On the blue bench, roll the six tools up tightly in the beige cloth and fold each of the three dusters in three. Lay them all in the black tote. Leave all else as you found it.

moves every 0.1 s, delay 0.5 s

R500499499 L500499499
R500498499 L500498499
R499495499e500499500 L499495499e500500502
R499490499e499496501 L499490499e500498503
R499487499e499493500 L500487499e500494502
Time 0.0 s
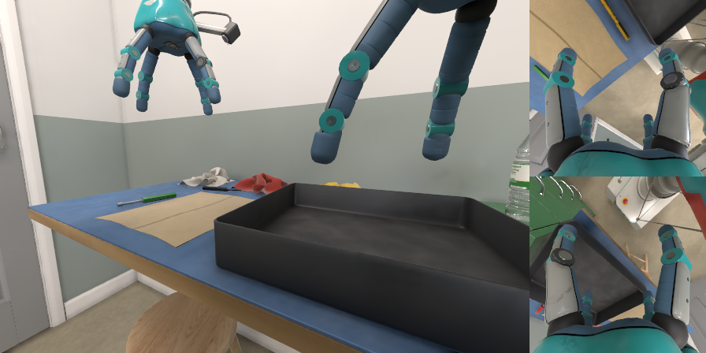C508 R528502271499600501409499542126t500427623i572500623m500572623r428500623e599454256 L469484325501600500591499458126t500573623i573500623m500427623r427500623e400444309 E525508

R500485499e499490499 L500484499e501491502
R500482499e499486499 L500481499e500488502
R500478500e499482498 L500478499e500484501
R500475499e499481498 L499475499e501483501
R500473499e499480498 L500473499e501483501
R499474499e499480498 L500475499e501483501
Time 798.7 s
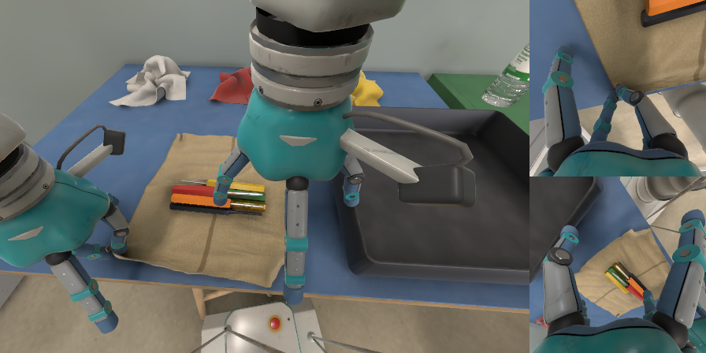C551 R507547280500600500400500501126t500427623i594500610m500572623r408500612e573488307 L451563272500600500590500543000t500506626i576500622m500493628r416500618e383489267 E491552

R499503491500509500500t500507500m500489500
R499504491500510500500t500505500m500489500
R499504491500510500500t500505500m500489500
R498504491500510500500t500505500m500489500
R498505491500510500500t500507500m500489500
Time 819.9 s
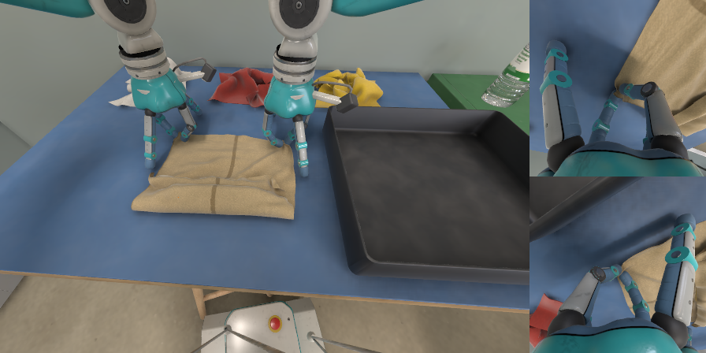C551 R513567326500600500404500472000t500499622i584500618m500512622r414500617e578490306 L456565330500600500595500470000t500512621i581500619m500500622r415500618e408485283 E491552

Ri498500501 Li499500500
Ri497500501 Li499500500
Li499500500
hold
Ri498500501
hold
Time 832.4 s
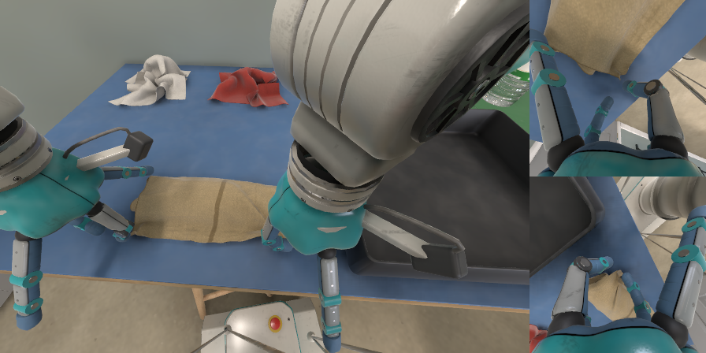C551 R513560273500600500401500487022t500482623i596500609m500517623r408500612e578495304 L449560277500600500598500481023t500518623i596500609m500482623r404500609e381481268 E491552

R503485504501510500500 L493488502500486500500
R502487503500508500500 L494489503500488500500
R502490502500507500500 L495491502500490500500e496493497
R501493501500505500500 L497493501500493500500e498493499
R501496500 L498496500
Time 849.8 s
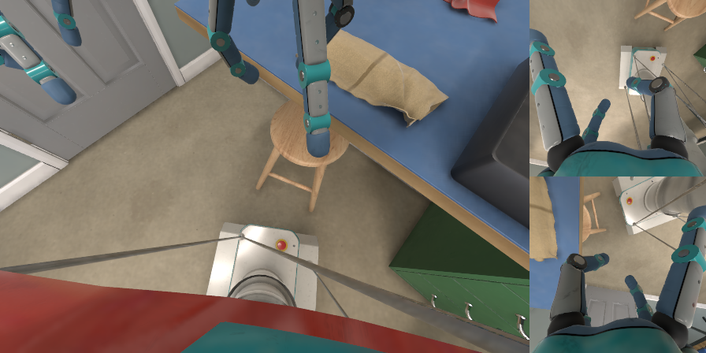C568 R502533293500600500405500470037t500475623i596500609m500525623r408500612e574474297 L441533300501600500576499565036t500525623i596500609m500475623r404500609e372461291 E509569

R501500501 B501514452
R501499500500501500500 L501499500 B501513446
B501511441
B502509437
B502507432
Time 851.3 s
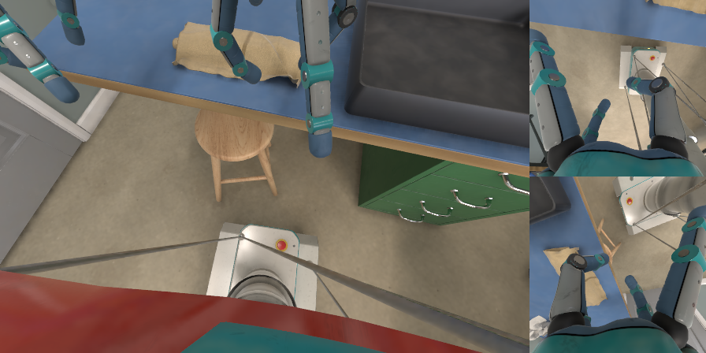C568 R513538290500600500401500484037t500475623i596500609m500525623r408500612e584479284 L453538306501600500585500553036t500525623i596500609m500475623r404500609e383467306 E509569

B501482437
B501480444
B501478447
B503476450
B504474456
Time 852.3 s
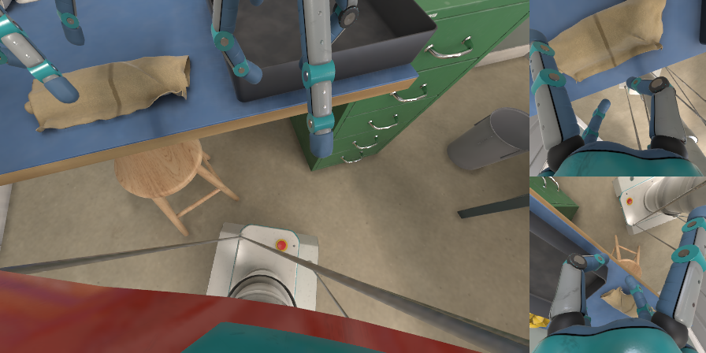C569 R506535291500600500403500477037t500475623i596500609m500525623r408500612e579477289 L446535302501600500580499559036t500525623i596500609m500475623r404500609e377464299 E509569

hold
hold
B500500500
B505500500
B518500500
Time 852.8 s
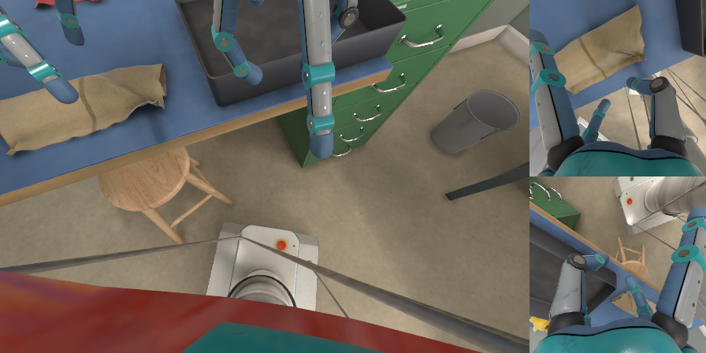C569 R507535291500600500403500475037t500475623i596500609m500525623r408500612e578476292 L447535301500600500579500561036t500525623i596500609m500475623r404500609e377463294 E509569

B527500504
B525501512
B514501513
B506501515
B506502518
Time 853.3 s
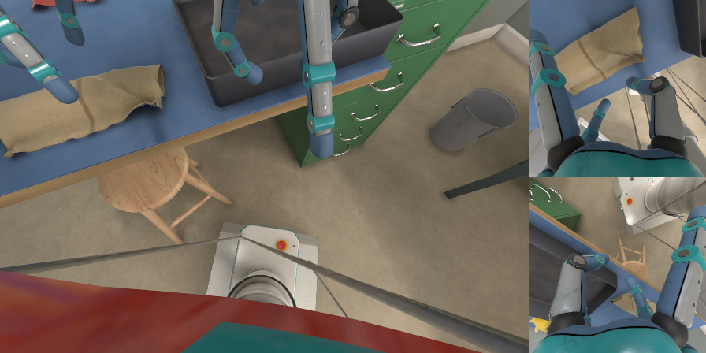C569 R508535292500600501403500475037t500475623i596500609m500525623r408500612e580476294 L447535302501600501579499561036t500525623i596500609m500475623r404500609e379463299 E509569

L500499500 B509503530
B512503543
R499499500 B515504555
B518506560
L499499500 B520508561
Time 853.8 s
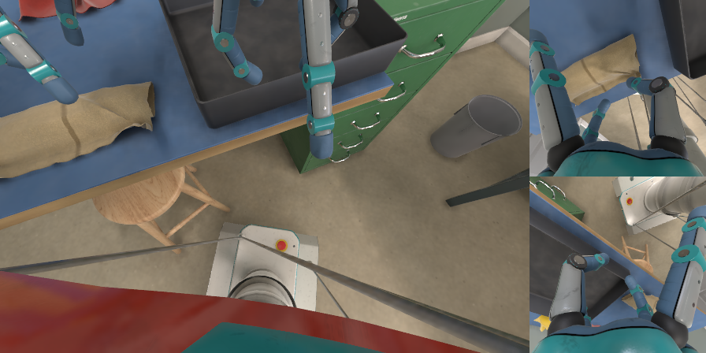C569 R504534289500600500404500473037t500475623i596500609m500525623r408500612e575476294 L444534298501600500578499563036t500525623i596500609m500475623r404500609e374463290 E509569

R499500502 B521509563
B521511560
B521514550
B519516546
B517517543
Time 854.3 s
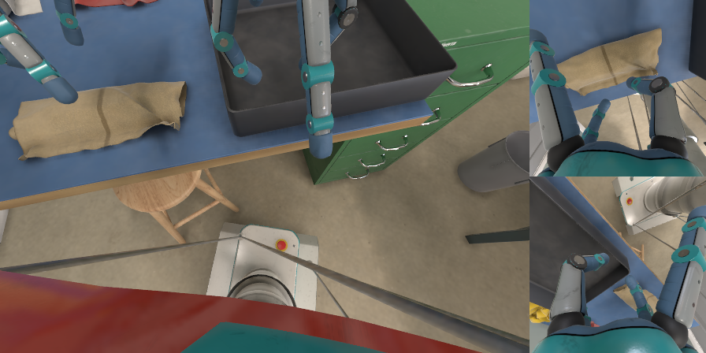C569 R501534293500600500405500468037t500475623i596500609m500525623r408500612e570475303 L440534299500600500574499567036t500525623i596500609m500475623r404500609e369462284 E509569

B514519534
B510521522
B507523511
B504524500
B501525493
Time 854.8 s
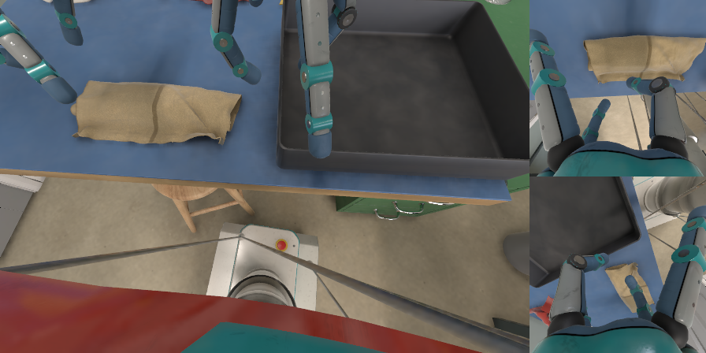C568 R501534294500600500405500468037t500475623i596500609m500525623r408500612e570475303 L440534300501600500575500567036t500525623i596500609m500475623r404500609e369462286 E509569

L501498498
hold
hold
L499499500
hold
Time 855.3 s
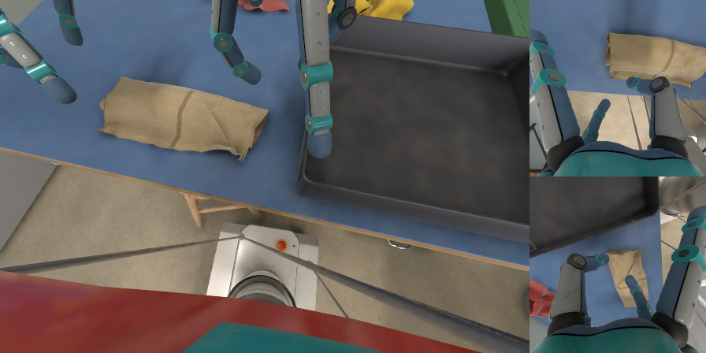C568 R505539292500600500403500474037t500475623i596500609m500525623r408500612e576480292 L444538301501600500579500562036t500525623i596500609m500475623r404500609e375467294 E509569

hold
hold
hold
hold
R500500500 L500500500 B500500500
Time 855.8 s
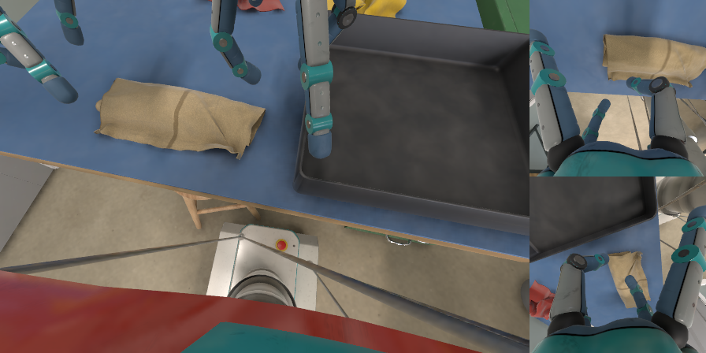C568 R508531290500600500404500473037t500475623i596500609m500525623r408500612e579472292 L447531299500600500578500563036t500525623i596500609m500475623r404500609e378459290 E509569

R500504499e500511499 L500504499e497522495
R499511498e500522498 L500511498e495543491
R500515499e501525499 L500515499e497547491
R501512501e501521499 L501512502e498540493
Re501513499 Le499528494
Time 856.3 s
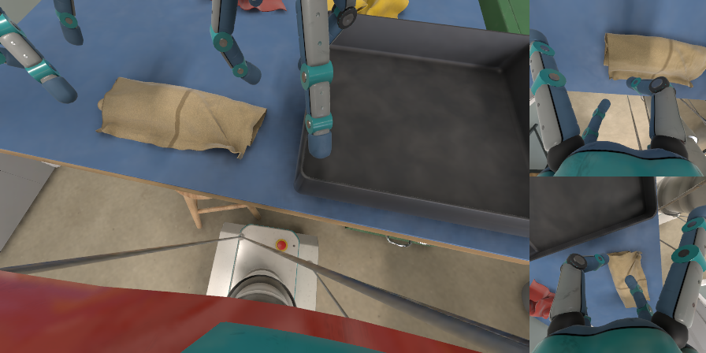C568 R508531290500600500404500473037t500475623i596500609m500525623r408500612e579472291 L447531299501600500578500562036t500525623i596500609m500475623r404500609e378459291 E509569

hold
hold
hold
hold
E500498
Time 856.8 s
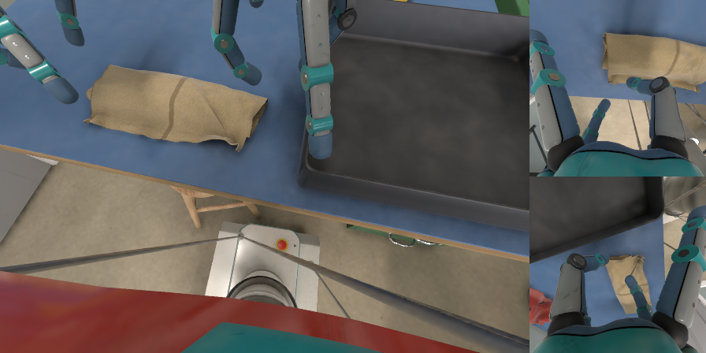C569 R503537291500600500404500473037t500475623i596500609m500525623r408500612e575483292 L443537300500600500578500563036t500525623i596500609m500475623r404500609e371480288 E509569

E497483
E493458
E489438
E489436
L499499499 E492455
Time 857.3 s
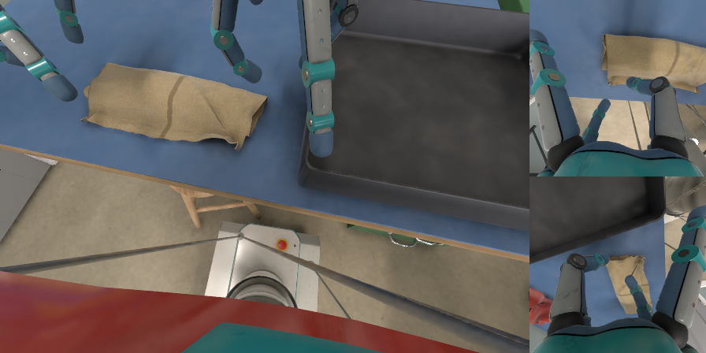C569 R504534291500600500403500474037t500475623i596500609m500525623r408500612e576479291 L443534300500600500579500562036t500525623i596500609m500475623r404500609e372477288 E509569

hold
hold
hold
hold
hold
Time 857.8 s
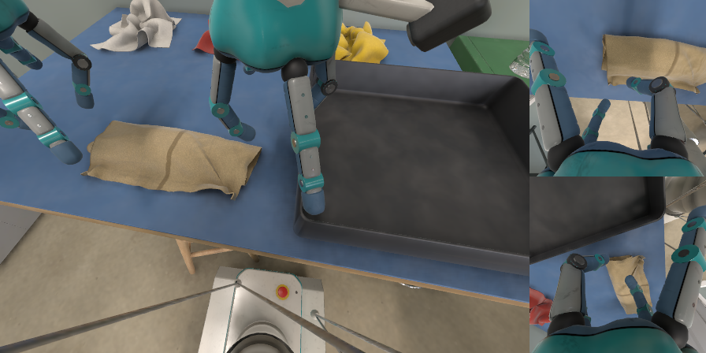C558 R503537288500600500404500470037t500475623i596500609m500525623r408500612e575482291 L443537295500600500576500565036t500525623i596500609m500475623r404500609e372480281 E506555

hold
R497499500500497500500 L500500500500498500500
R495499501500493500500 L500501502500496500500
R493500502500489500500 L500503504500494500500
R491500503500487500500 L500504505500492500500
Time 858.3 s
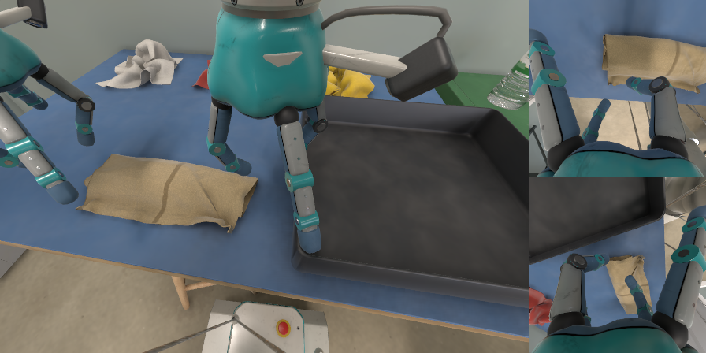C551 R507541286500600500405500468037t500475623i596500609m500525623r408500612e579486291 L446541291500600500575500567036t500525623i596500609m500475623r404500609e376484275 E506552

R490500503500486500500 L500504505500491500500
R490500504500485500500 L500504505501491500500
R491500504500485500500 L500504505501491500500
R491502503500485500500 L500504506500491500500
R492506502500486500500 L500504506500491500500
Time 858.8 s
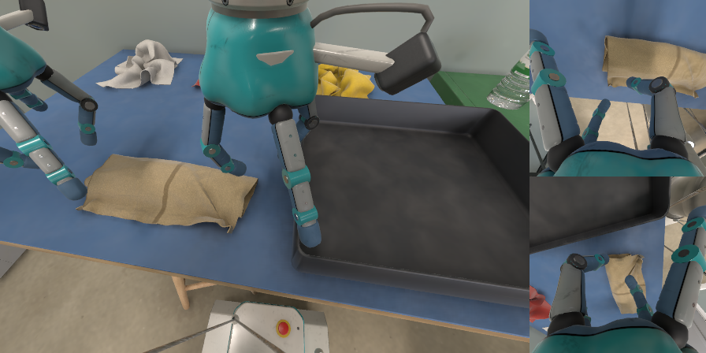C551 R504541287500600500411500454037t500475623i596500609m500525623r408500612e576485291 L446542293500600500568500573036t500525623i596500609m500475623r404500609e376485275 E506552

R492508502500486501500 L500504505500491500500
R493509502500487501500 L500504505500492500500
R494508502500488500500 L500503504500493500500
R495506501500491500500 L500502503500494500500
R496504500500494500500 L499501502500496500500
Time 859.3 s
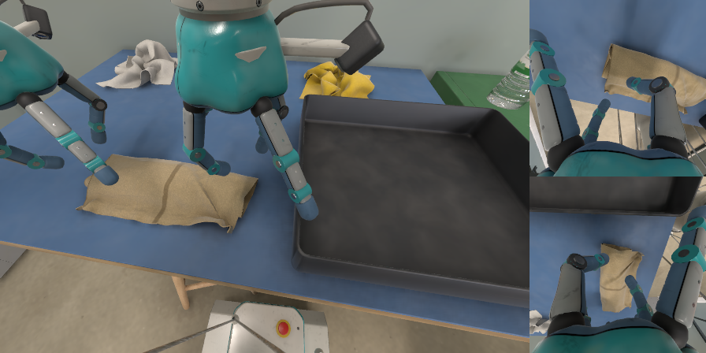C551 R499542289500600500426500433037t500475623i596500609m500525623r408500612e570484291 L446545296500600500556500583036t500525623i596500609m500475623r404500609e377488275 E506552

R499502500500497500500 L500500501500498500500
L500499500
hold
hold
Ri499500501r497500498
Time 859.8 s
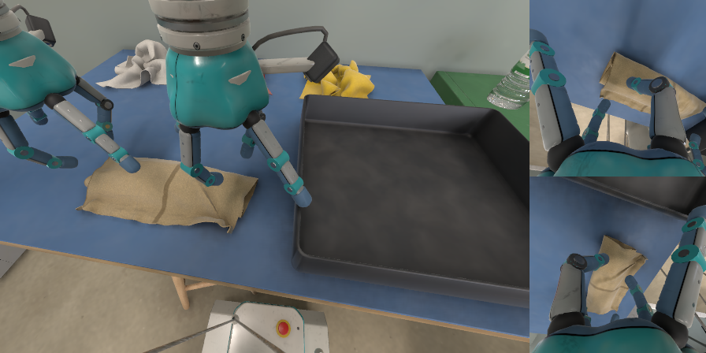C551 R496548290500600500443500418037t500475623i596500609m500525623r408500612e567486291 L446548299500600500544500590036t500525623i596500609m500475623r404500609e378489275 E506552

Ri493500506
hold
Ri493500506r497500498
Ri495500504r497500497
hold
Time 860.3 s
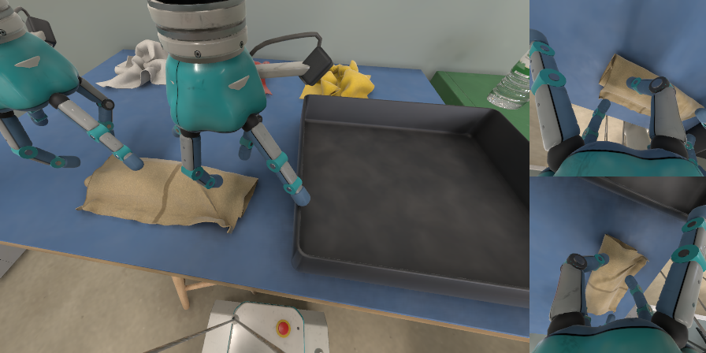C551 R496548291500600500444500417037t500475623i596500609m500525623r408500612e567486291 L446548299500600500543500590036t500525623i596500609m500475623r404500609e378489275 E506552

Ri497500502r497500497
Ri499500501r497500497
Ri499500501
Ri499500501
Ri499500500
